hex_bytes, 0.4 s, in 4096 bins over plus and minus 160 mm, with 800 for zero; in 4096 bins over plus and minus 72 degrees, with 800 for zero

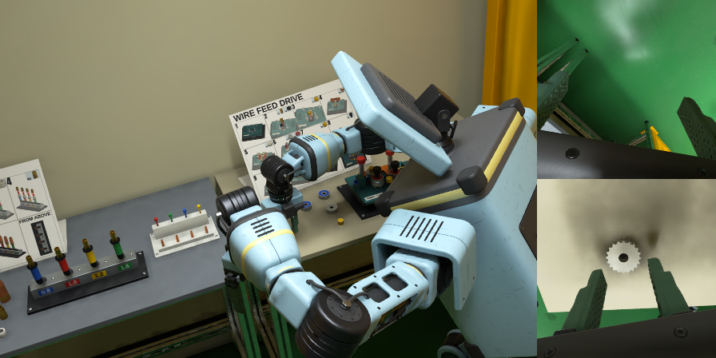R -100 1075 1363, 0 100 0, 89 0 46, 43. L -152 869 925, 0 100 0, -53 0 -85, 110. Base. Camera 1118, -8 54 83, 99 14 0

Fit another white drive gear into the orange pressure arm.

8587EC8E28008008009C6800800800800800800000800800800
